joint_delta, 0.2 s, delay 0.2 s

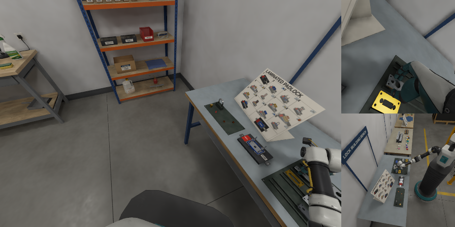R joints 22 35 65 16 -72 42, 464 -565 24, -13 17 -98, 57 -79 -21, 30, tips 15 25 124, 24 68 126, 7 71 126, -10 40 58, -21 40 53. Torso joints 441. Base. Camera 69 15 691, 66 19 -73, 26 -96 0

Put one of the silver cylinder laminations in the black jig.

R477478620443436550485t502516496i499492498m500489496r500501499l500501499 B500500500
